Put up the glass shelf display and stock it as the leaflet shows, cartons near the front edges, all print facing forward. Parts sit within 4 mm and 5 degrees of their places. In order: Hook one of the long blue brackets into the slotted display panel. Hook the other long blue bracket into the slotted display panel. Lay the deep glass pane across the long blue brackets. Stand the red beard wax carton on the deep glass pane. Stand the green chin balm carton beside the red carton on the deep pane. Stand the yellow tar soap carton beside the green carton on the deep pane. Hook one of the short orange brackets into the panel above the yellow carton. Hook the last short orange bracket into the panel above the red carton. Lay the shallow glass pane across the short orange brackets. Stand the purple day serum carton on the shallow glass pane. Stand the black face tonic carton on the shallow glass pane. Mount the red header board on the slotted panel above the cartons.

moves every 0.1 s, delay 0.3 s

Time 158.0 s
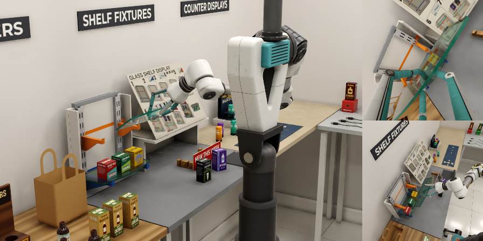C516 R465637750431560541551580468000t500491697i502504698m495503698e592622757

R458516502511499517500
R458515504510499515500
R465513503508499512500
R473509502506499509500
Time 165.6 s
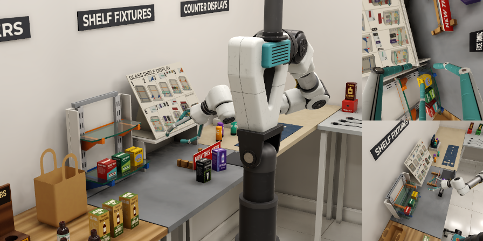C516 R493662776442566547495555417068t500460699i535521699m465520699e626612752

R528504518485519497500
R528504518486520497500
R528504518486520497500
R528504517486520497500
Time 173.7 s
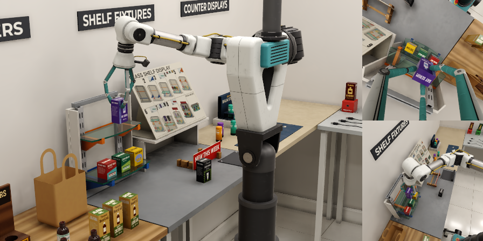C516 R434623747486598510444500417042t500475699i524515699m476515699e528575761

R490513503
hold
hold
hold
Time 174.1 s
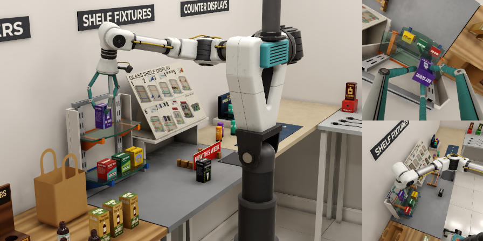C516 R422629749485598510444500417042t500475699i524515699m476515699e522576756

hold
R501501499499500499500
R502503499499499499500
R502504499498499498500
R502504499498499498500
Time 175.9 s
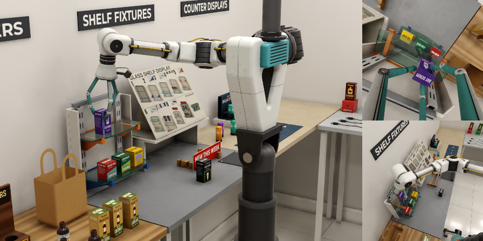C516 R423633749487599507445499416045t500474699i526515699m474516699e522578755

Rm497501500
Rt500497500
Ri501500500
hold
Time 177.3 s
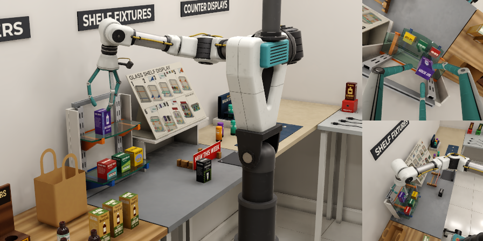C516 R427624750486599508445499416066t500461699i534520699m466519699e528574761

R562526510501502500500
R562526510
R562526510501501500500
R562526510501501500500
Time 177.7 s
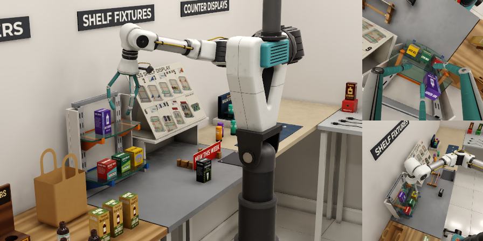C516 R447632755485599508444498417067t500460699i535520699m465520699e548581770

R562526511
R562526511501501500500
R562526511500502500500
R562526510
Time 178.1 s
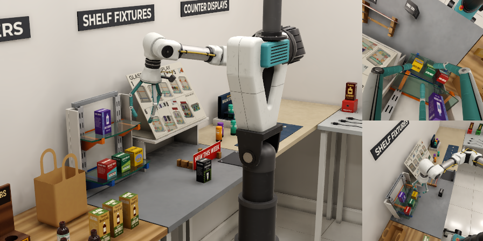C516 R468641759484598510442499418067t500460699i535520699m465520699e569585775

R562526510501502500500
R562526510
R561527510501501500500
R558530510
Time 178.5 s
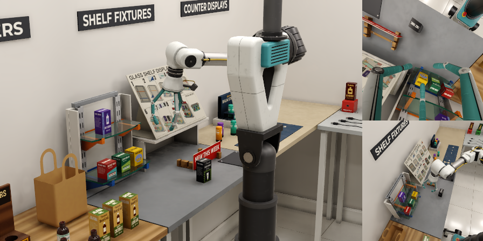C516 R488650763484598510441499419067t500460699i535520699m465520699e592585775

R553535509501501500500
R543539507
R532541505500501500500
R520543503
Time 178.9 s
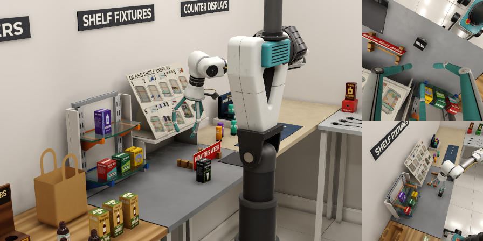C516 R508660768484598512440500420067t500460699i535520699m465520699e612581772

R512544501
R506538499
R503530499e499507499
R501518499e499502500
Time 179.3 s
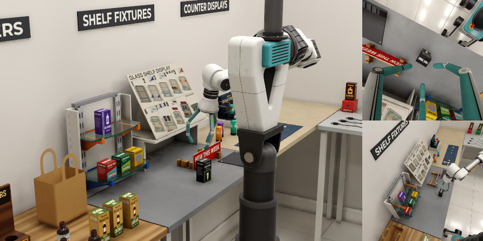C516 R519674770484598512439500421067t500460699i535520699m465520699e618581770

hold
hold
hold
hold
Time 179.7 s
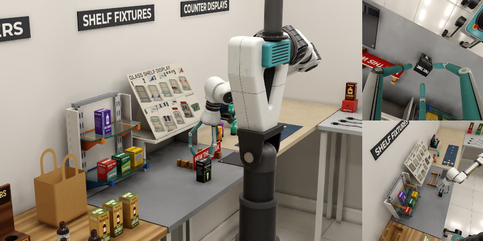C516 R520684770484598512439500421067t500460699i535520699m465520699e617583770

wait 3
R500498499
hold
hold
R500503499501502500500
R500509499501503501500
R500516498
R500519498
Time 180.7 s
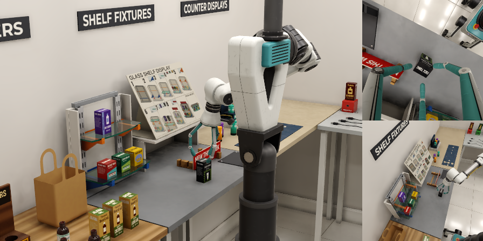C516 R520684770484598512439500421067t500460699i535520699m465520699e617583770

R500518498500501500500
R500515499
R500510499
hold
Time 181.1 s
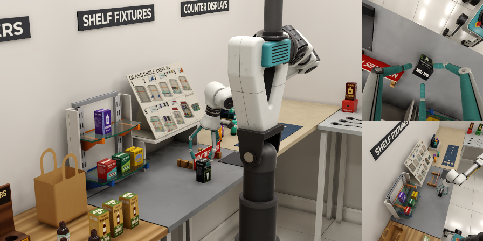C516 R520690770484598513437500422067t500460699i535520699m465520699e616586769

hold
hold
hold
Rt500504500i496498500m504498500
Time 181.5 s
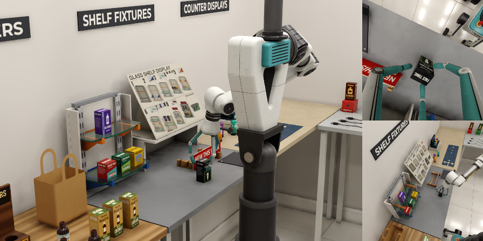C516 R520693770484598513436500423067t500460699i535520699m465520699e616587769

hold
Rt500504500i496498500
Rt500504500i496497500m504498500
Ri496497500m504498500
Rt500504500i496497500
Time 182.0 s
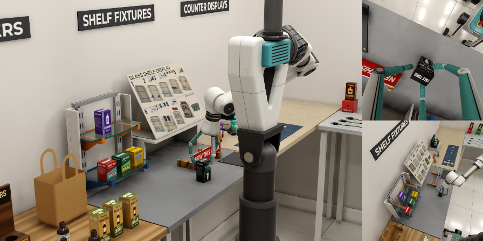C516 R520693770484598513437500423059t500464699i531518699m469518699e615587769

Rt500504500i496498500m504498500
Ri496498500m504498500
Rt500504500i496498500m504498500
Rt500500501i499499500m501499500
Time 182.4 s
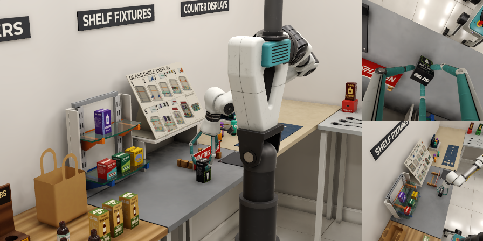C516 R520693770484598513437500423048t500470699i526515699m473515699e615587769

Rt500504499i494496498m506496498
Rt500508498i489494497m511494497
Ri490495497
Ri489495498m511495498
Rt500507499
hold
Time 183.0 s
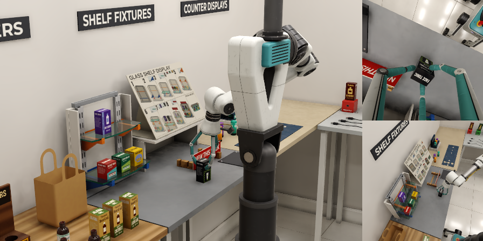C516 R520693770484598513437500423044t500472699i524513699m475514699e615587769

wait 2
R497491498
R493482498
R485468498
R479456498
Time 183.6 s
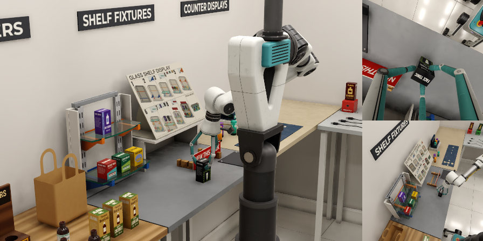C516 R520693770484598513437500423043t500472699i524514699m475514699e615587769

R472447496500499500500
R468444495
R464444493500498500500
R461445492500497500500
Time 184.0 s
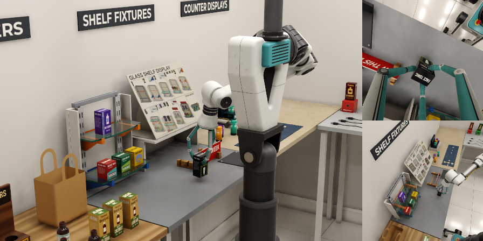C516 R515683770484598513436500423043t500473699i524514699m475514699e613586771

R459446490
R458447490500497499500e460495510
R457448489500497499500i488496497m511495497
R457448489500497500500
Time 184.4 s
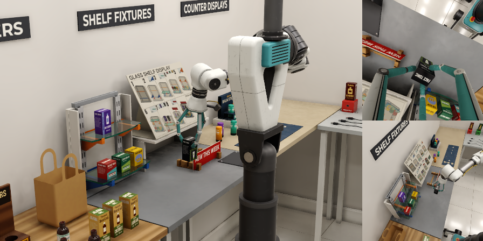C516 R503665768483598513438500421043t500473699i524514699m475514699e603585773

R457448489500497500500
R457448489500497500500
R457448489500496500500
R456449489
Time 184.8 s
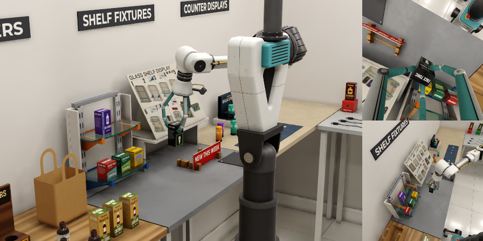C516 R488648765484598512441500419043t500473699i524514699m475514699e587583776

R453452491500497500500
R449458495500497500500
R444470501
R440482507e447488488
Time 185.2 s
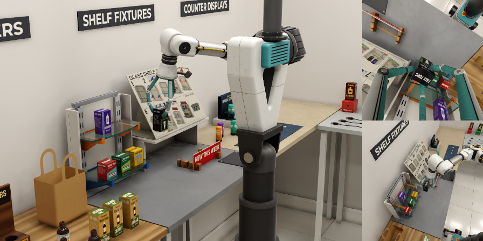C516 R474631762483598511444500417043t500473699i524514699m475514699e570579776

R439495512
R441503515
R450512514501499501500m512496498
R460516513
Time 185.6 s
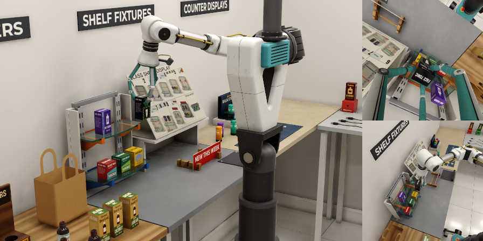C516 R455622763484598510446500416043t500473699i524514699m475514699e551575772

R473518510
R484517507
R492512503
hold
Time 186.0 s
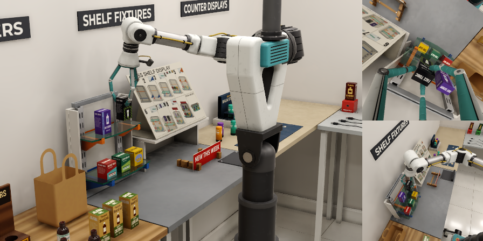C516 R438626768484598510447500415043t500473699i524514699m475515700e539576767

hold
hold
hold
hold
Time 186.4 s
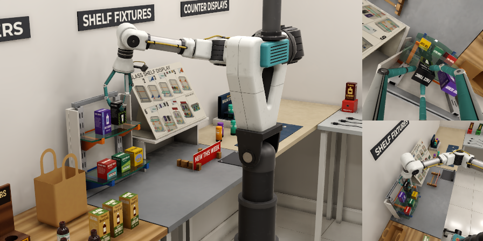C516 R435630770483598510447500415043t500473699i524514699m475515700e538577766

hold
R501498498
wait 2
R501502500498500499500
R502505501497500499500t500505499i488496497m513495497
R502507501497500499500
R501505500498500499500
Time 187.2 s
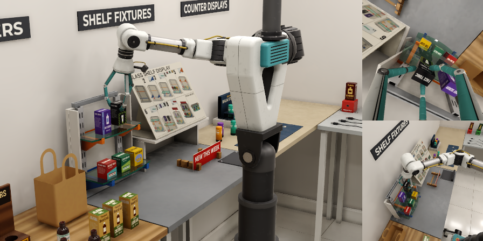C516 R435631770483598510447500415043t500473699i524514699m475515700e538577766

R501502499
hold
hold
hold
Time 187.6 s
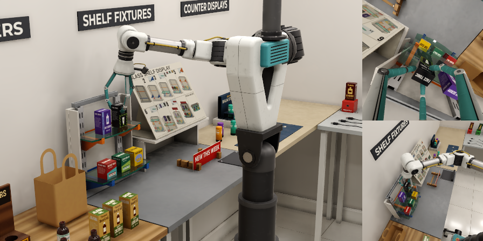C516 R436633770484598507447498415043t500473699i524514699m475515700e538578766

Rt500502499i494498498m506498498
Rt500501500i500500501m500500501
Rt500499500i501500500m499500500
Rt500498500i501501500m499501500
Rt500497500i501501499m499501499
Rt500497500i502502500m498502500
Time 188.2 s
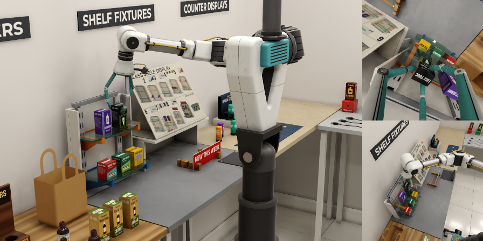C516 R436633770484599507447498415045t500473699i525515700m474516700e538578766

Rt500494500i505503500m495503500
Rt500494500m496502500
hold
hold
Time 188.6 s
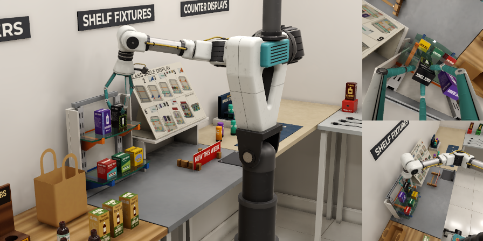C516 R436633770484598507447498415050t500470699i527516700m472517700e538578766

Ri501500500
Rt500499501
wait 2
R500490498
R501481498
R503470500500502501500
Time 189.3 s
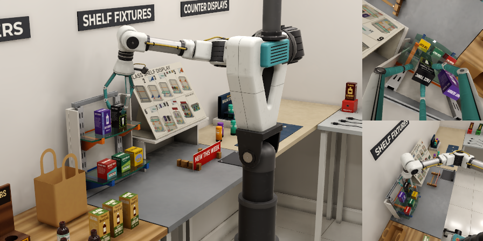C516 R436633770484599507447498415060t500463700i531518700m469519700e538578766

R509468503500504501500t500504500i497499500m503498500
R522482511499510500500t500509500i493496500m508495500
R534501517498516500500t500513500i489494500m511493500e530502514
R543518523497521500500t500513500i489494500m511493500
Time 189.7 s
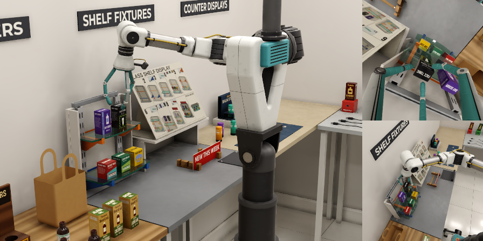C516 R437626771484598507445497416059t500464700i531518700m469518700e538575767

R546525525497523500500t500503499i497498499m503498499
R547527525497524500500t500507498i492495498m509495498
R547527525497524500500t500501500i500499500m501500500
R547527524497524500500t500505499i495497499m506497499
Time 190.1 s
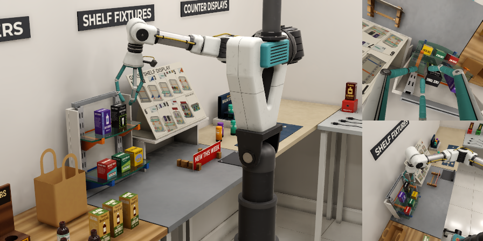C516 R449629778485599508429495430031t500478700i519512699m481511700e550577771

R547527525497524501500t500499501i501500501m499501501
R547527525497524501500t500502499i497499499m503498499
R547527525497523500500t500499501i501501501m498501501
R547527525497523500500
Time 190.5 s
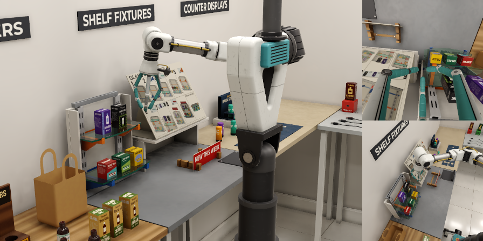C516 R464638787487599508413492452023t500482699i516509698m485509699e564582775

R547527525497524500500
R547527525497524500500e541502500
R548527525497524500500e541500499
R548527526497523500500e538499498
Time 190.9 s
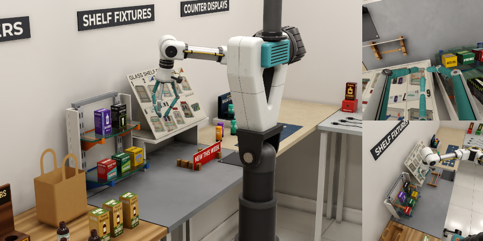C516 R480648796489599508403491478026t500481700i517510699m484510700e579585776

R548527526497523500500e536499497
R547527526497524500500
R547526525497524501500
R547526525497524501500
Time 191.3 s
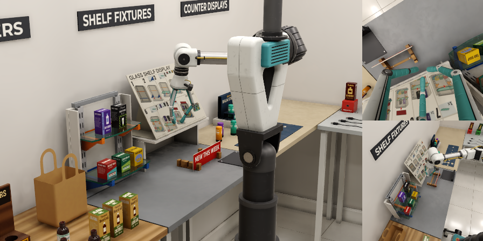C516 R496658805490599507401490505026t500481700i517510699m484510700e592585775

R547527525497523501500
R546530525497522500500
R542533523497521500500
R533537518498517500500
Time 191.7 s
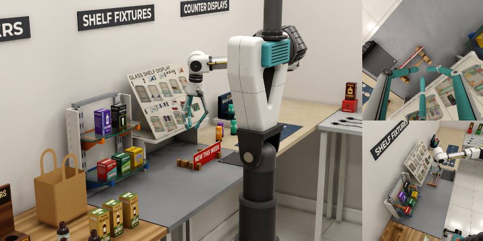C516 R512667814491599506406490533026t500481700i517510699m484510700e602584774

R523539511499512500500
R512536505
R505529501
R501517499
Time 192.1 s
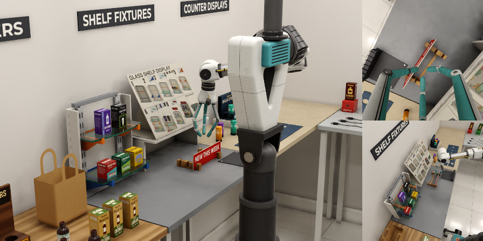C516 R524679821492600504415491552026t500481700i517510699m484510700e607586772

R501508498
hold
hold
hold
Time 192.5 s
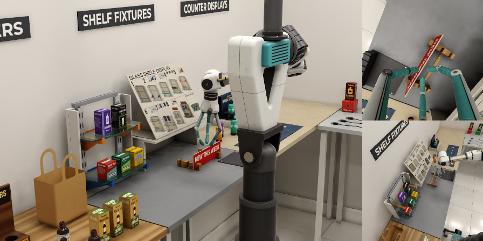C516 R525687822493600504416492554026t500481700i517510699m484510700e606589772

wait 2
R499506499
R498514499
R498524499
R499530499e489512499
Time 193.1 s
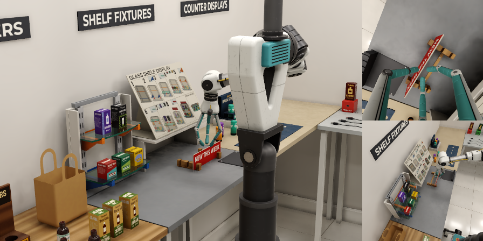C516 R525688822493600504416491553026t500481700i517510699m484510700e606589772

R500529499
R501524499
R500514498
R501507498
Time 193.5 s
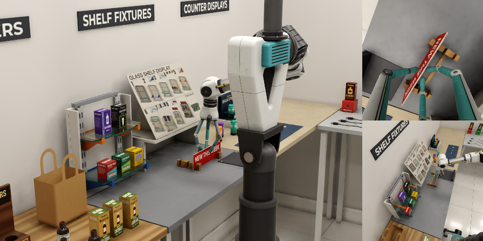C516 R524697822493600504416492553026t500481700i517510699m484510700e603593771

hold
Rt500503500i498499500m502498500
Rt500505500i496498500m504497500
Rt500505500i496498500m505497500
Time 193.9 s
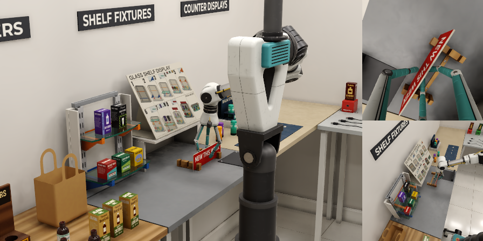C516 R524701822493600504416491553026t500481700i517510699m484510700e602595771

Rt500505500i496498500m505498500
Rt500505500i496497500m505498500
Rt500505500i496497500m505497500
Rt500505500i496497500m504497500
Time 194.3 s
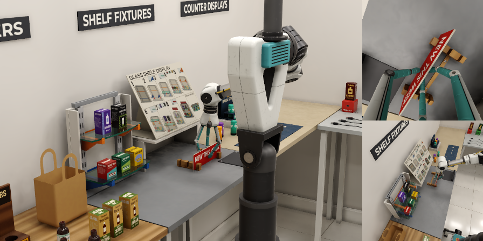C516 R524701822493600504416491553015t500487700i513508699m489507700e602595771

Rt500501500i496498500m505497500
Ri496498500m500500499
Ri495497500m499500499
Ri495497500
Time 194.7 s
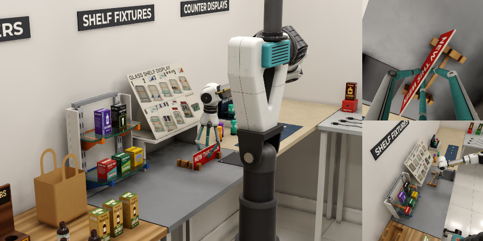C516 R525701822493600504416491553006t500490700i508505700m493505700e602595771

Rt500505498i496497498m505496498
Rt500511496i489493494m513492495
Rt500517493i483489490m520488491
Rt500518493i481488490m519488491
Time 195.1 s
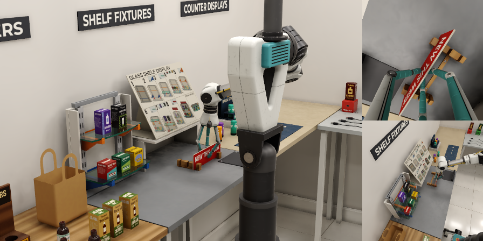C516 R524701822493600504416491553004t500490700i505504700m493505699e602595771

Rm519488490
Rt500516494m519488491
hold
hold
hold
